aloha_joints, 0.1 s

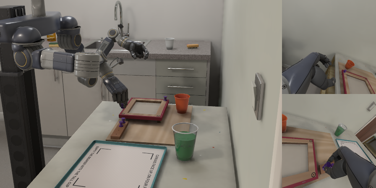R joints 16 89 -100 113 53 -103 137, 429 -56 102, 9 11 -99, 78 -62 1, 1, tips 15 35 124, 16 58 125, 7 45 63, -10 42 56, -22 41 51. L joints 78 36 -21 104 76 -96 27, 422 391 228, 35 -75 -56, -91 -42 -1, 42, tips 15 -18 124, 24 -75 126, 6 -75 125, -10 -40 66, -21 -39 59. Torso joints 532. Base. Camera 806 -1499 646, -19 93 -31, 98 19 -2
[1.357, 0.628, -0.362, 1.821, 1.328, -1.684, 0.479, 0.44, 0.015, -0.018, 0.124, 0.024, -0.075, 0.126, 0.006, -0.075, 0.125, -0.010, -0.040, 0.066, -0.021, -0.039, 0.059, 0.287, 1.549, -1.746, 1.964, 0.929, -1.795, 2.384, 0.01, 0.015, 0.035, 0.124, 0.016, 0.058, 0.125, 0.007, 0.045, 0.063, -0.010, 0.042, 0.056, -0.022, 0.041, 0.051, 0.532, 0.000, 0.000, 0.000]

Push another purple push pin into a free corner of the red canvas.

[1.359, 0.620, -0.364, 1.820, 1.325, -1.682, 0.470, 0.44, 0.015, -0.018, 0.124, 0.024, -0.075, 0.126, 0.006, -0.076, 0.125, -0.010, -0.040, 0.066, -0.021, -0.039, 0.059, 0.157, 1.537, -1.738, 1.885, 0.914, -1.755, 2.325, 0.00, 0.016, 0.046, 0.121, 0.018, 0.047, 0.122, 0.007, 0.045, 0.063, -0.010, 0.043, 0.056, -0.021, 0.040, 0.051, 0.535, 0.000, 0.000, 0.000]
